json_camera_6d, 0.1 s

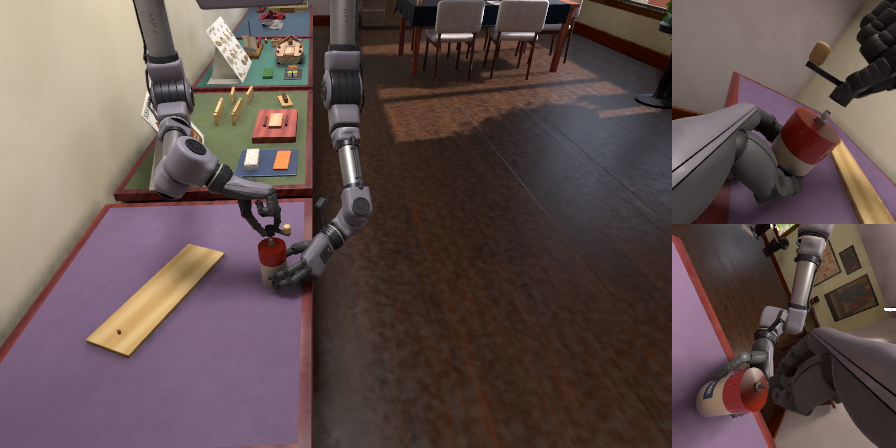R -146 10 939, 30 92 26, 90 -37 24, 6, tips 14 32 124, 22 61 125, 5 45 63, -12 43 56, -28 40 51. L -140 104 1009, -92 34 18, -5 -57 82, 54, tips 15 -14 124, 24 -83 125, 5 -83 126, -12 -43 56, -28 -40 51. Base. Camera 706, -1 -82 -58
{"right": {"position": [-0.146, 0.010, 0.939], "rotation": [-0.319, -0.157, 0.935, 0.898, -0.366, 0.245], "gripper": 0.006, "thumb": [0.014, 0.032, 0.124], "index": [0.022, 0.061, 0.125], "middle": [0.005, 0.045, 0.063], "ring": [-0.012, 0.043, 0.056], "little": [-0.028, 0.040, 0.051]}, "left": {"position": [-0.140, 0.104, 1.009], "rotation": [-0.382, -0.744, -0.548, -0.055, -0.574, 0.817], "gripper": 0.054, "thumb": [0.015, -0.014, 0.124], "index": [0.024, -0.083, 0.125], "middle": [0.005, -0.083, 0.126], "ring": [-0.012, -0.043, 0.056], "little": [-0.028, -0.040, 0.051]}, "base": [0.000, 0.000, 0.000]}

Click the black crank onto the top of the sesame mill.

{"right": {"position": [-0.147, 0.014, 0.942], "rotation": [-0.300, -0.138, 0.944, 0.890, -0.396, 0.226], "gripper": 0.000, "thumb": [0.016, 0.044, 0.120], "index": [0.021, 0.049, 0.121], "middle": [0.005, 0.045, 0.063], "ring": [-0.012, 0.043, 0.056], "little": [-0.028, 0.040, 0.051]}, "left": {"position": [-0.140, 0.104, 1.009], "rotation": [-0.381, -0.744, -0.549, -0.055, -0.575, 0.816], "gripper": 0.040, "thumb": [0.020, -0.059, 0.108], "index": [0.023, -0.059, 0.121], "middle": [0.004, -0.059, 0.119], "ring": [-0.012, -0.043, 0.056], "little": [-0.027, -0.039, 0.051]}, "base": [0.000, 0.000, 0.000]}
